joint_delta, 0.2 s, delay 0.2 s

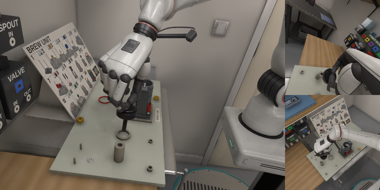R joints -16 10 102 23 56 -87, 573 269 1031, 1 0 -100, 40 91 1, 0, tips 24 53 155, 26 77 156, 9 63 95, -14 58 85, -31 58 77. Torso joints 478. Base. Camera 497 716 1342, 7 -86 -51, -98 -15 12

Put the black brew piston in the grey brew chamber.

R614441487440654405500t501504498i501496498m500501495r499502496l500501497 B500500500
